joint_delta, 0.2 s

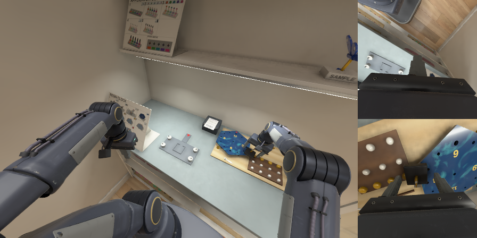R joints -20 62 -27 57 12 60 12, 649 -111 61, 10 13 -99, 18 97 14, 80. L joints 26 -33 -5 121 -20 82 -1, 167 377 253, 0 0 -100, -48 88 0, 0. Torso joints 535. Base. Head 32 41. Camera 44 45 697, 64 40 -66, 53 -85 0

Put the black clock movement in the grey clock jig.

R504507502504501487498500 B500500500
